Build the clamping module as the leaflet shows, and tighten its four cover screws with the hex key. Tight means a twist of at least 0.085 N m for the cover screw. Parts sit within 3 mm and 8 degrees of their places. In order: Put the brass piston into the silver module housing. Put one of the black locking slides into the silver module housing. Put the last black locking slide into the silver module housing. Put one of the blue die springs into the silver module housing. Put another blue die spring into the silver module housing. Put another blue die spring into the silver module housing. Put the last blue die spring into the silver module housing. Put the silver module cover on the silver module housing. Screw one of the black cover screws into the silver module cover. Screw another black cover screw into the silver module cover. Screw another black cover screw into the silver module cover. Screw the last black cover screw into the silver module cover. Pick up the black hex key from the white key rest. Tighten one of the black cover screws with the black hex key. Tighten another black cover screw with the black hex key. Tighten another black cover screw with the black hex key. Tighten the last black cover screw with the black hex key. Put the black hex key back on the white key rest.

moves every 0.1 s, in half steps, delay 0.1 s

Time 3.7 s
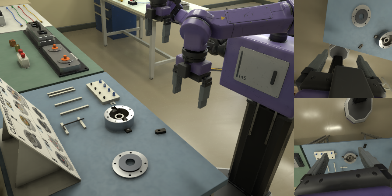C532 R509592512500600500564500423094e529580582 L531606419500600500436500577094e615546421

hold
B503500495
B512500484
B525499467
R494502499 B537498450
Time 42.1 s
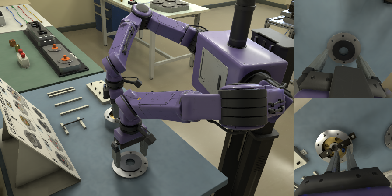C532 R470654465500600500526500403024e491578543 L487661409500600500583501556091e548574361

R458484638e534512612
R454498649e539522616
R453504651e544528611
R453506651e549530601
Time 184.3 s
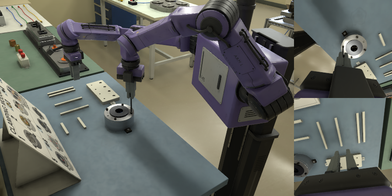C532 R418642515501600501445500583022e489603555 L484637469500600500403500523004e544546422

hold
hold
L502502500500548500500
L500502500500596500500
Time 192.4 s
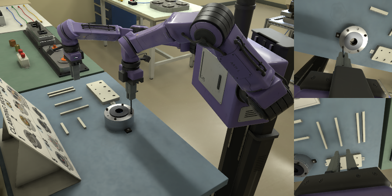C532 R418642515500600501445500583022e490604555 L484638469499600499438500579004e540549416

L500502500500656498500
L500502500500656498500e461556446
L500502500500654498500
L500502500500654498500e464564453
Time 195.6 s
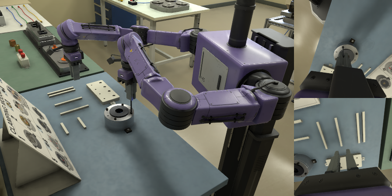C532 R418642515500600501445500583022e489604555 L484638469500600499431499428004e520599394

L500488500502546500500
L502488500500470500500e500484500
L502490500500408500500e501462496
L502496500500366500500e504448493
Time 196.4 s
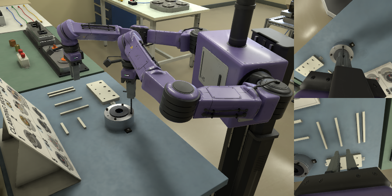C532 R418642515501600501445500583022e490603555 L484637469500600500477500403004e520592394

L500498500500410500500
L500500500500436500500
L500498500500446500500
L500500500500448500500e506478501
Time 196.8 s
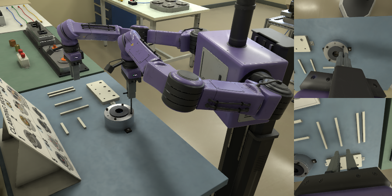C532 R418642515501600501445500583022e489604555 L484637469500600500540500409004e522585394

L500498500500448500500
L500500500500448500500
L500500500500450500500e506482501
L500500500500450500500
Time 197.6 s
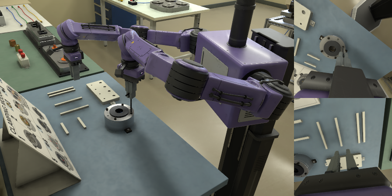C532 R418642515501600501445500583022e489604555 L484637469500600500585500447004e524577395

L500498500500384500500e516456512
L500500500500358500500
L500500500500348500500e523444524
L500498500500346500500
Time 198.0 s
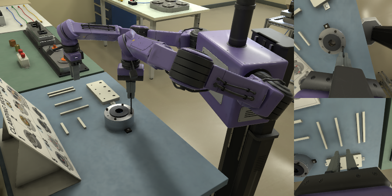C532 R418642515501600501445500583022e489603555 L484637469500600500600500509004e526571397

L500498500500346500500
L500498500500346500500e532442538
L498498498500346500500
L500500498500346500500e534452541
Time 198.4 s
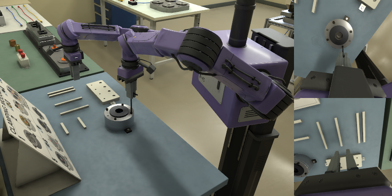C532 R418642515501600501445500583022e489604555 L484637469500600500556500583004e531560403

L500500498500344500500
L500500498500344500500e537456552
L500498500500344500500
L500498500500346500500e538464558
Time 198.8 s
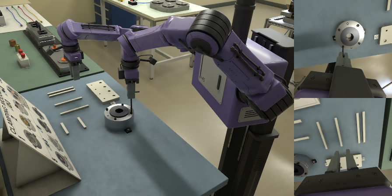C532 R418642515501600501445500583022e489604555 L484637469501600500470500595004e537552411

L500498500500354502500
L500500498500398502500
L500502498
L500508500
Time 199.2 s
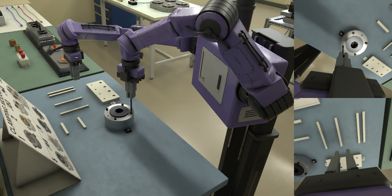C532 R418642515501600501445500583022e489604555 L484637469500600500413500549004e543547420

L500514500
hold
hold
hold
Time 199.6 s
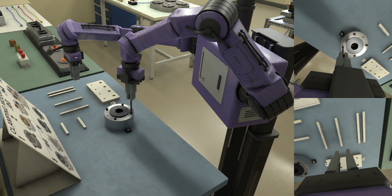C532 R418642515501600501445500583022e489604555 L484638469500600500412500547004e543547422

L500502500500550498500e481512473
L500502500500598498500
L500502500500640498500
L500502500502652498500e457538435
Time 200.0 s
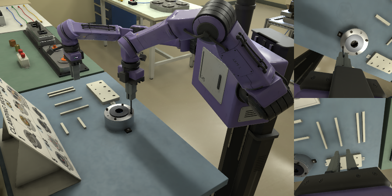C532 R418642515500600501445500583022e489604555 L484638469500600499430500572004e542548419

L500502500502654498500
L500502500500654498500e457552437
L500502500500656498500
L500502500500656500500
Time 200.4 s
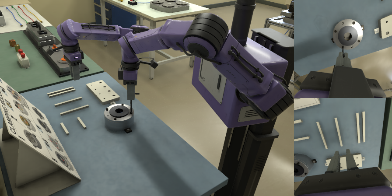C532 R418642515500600501445500583022e490603555 L484639469500600499511501599004e535554409

L500502500502656498500e466560453
L500502500502654500500
L500502500500654500500e468566460
L500502500500650500500
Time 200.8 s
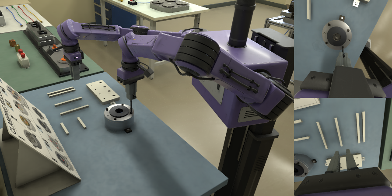C532 R418642515500600501445500583022e489604555 L484639469500600500584500554004e530563401

L500502502500622500500
L500502500502592498500e484540482
L500502500502566500500
L500502500502556500500
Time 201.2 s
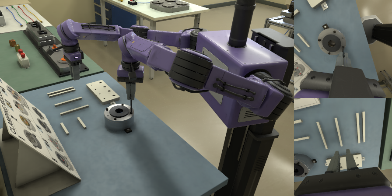C532 R418642515500600501445500583022e489604555 L484639469500600499599500490004e526571397

L502502500500552500500e492526492
L502502502500550500500
L500502502500550500500
L500502500502552498500
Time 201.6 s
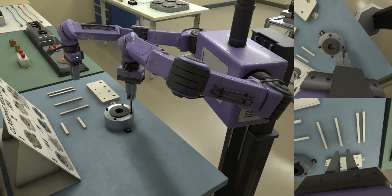C532 R418642515501600501445500583022e489604555 L484639469500600499592500461004e524575396

L500502500502552498500
L500502500502552500500e492528492
L502502500500552500500
L502502500500552500500
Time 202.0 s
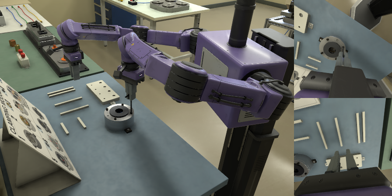C532 R418642515500600501445500583022e489604555 L484639469500600500579500438004e524579395

L500502500500552500500
L500502500500550500500
L500502500500550498500e495526495
L500502500500550498500
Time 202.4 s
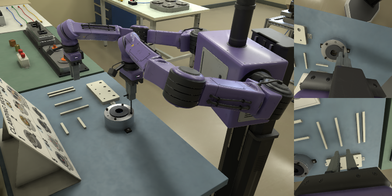C532 R418642515501600501445500583022e489604555 L484639469500600499557500418004e523582394

L500502500502552498500
L502502500502558500500
L502502500502584500500e493540494
L502502500500616500500
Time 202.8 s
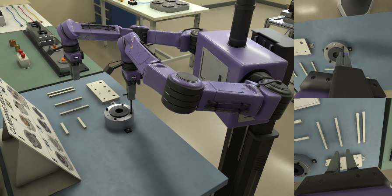C532 R418642515500600501445500583022e489604555 L484639469500600500526500403004e522586394

L500502500500642500500e490566500
L500502500500652498500
L500502500500654498500e492574506
L500500500500648500500
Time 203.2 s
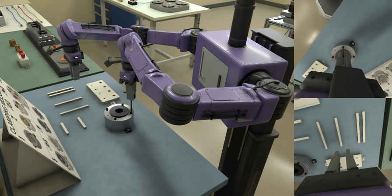C532 R418642515501600501445500583022e489604555 L484639469500600500460499408004e520594394

L500494500502606500500
L500488500502550500500
L502488500502470500500e500482498
L502490500500408500500e504456493
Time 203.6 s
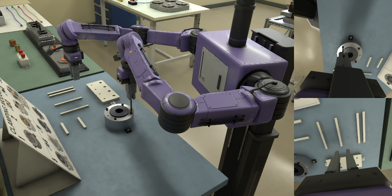C532 R418642515501600501445500583022e489604555 L484638469500600500412500452004e520602395

L502496500500366500500e506442491
L500498500500350500500
L500498500500346500500e509436496
L500498500500346500500
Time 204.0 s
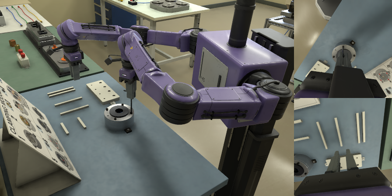C532 R418642515501600501445500583022e489604555 L484637469500600500466500406004e520594394

L500500500500344500500e512440503
L500500500500350500500
L500500500500378500500
L500498500500410500500
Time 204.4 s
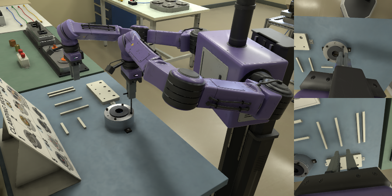C532 R418642515501600501445500583022e489604555 L484637469500600500551500414004e522583394

L500498500500436500500e507476504
L500498500500446500500
L500500500500448500500
L500500500500444500500
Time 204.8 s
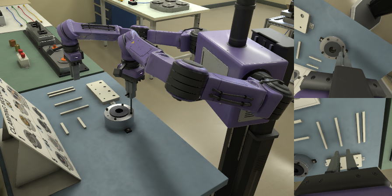C532 R418642515501600501445500583022e489604555 L484637469500600500581500441004e524577395

L500500500500416500500e512466509
L500500500500390500500
L500498500500392500500
L500498500500414500500e513466513
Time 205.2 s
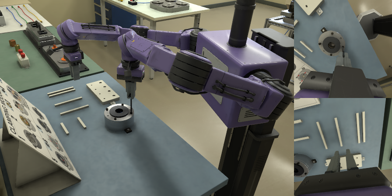C532 R418642515501600501445500583022e489604555 L484637469500600500599500486004e526572397

L500498500500436500500
L500500500500446500500
L500500500500448500500
L500498500500444500500
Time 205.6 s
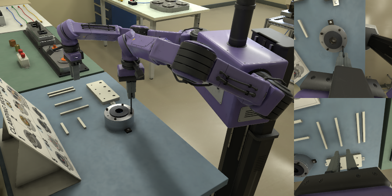C532 R418642515501600501445500583022e489603555 L484637469500600500598500522004e528567399

L500500500500416500500e515472516
L500498500500384500500
L500500500500360500500e527454533
L500498498500350500500
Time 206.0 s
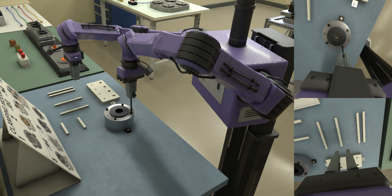C532 R418642515501600501445500583022e489604555 L484637469500600500572500569004e530562402

L500498498500346500500
L500498498500344500500e538452550
L500500500500344500500
L500500500500346500500
